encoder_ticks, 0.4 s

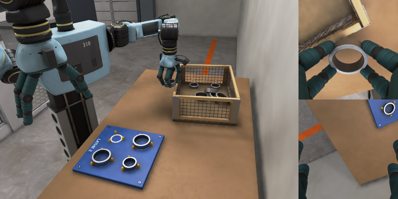R joints 144 36 -126 75 -51 102 119, 492 -254 395, 0 0 -100, 0 100 0, 112, tips 19 -66 131, 19 66 131, -19 66 131, -19 -66 131. L joints 86 81 -76 133 -83 98 -33, 348 282 184, -1 0 -100, 8 -100 -1, 32, tips 20 23 130, 19 -25 130, -19 -23 130, -19 24 130. Torso joints 731. Base. Camera 926 -385 633, -63 58 -52, 70 71 -6
3682,2461,615,2904,1468,3204,3406,112,19,-66,131,19,66,131,-19,66,131,-19,-66,131,3024,2966,1186,3560,1099,3168,1673,32,20,23,130,19,-25,130,-19,-23,130,-19,24,130,731,0,0,2048

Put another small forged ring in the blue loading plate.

3683,2462,615,2905,1468,3205,3406,112,19,-66,131,19,66,131,-19,66,131,-19,-66,131,3025,2697,1121,3546,1077,3146,1885,16,18,-1,120,20,16,107,-18,17,108,-18,-16,108,731,0,0,2048
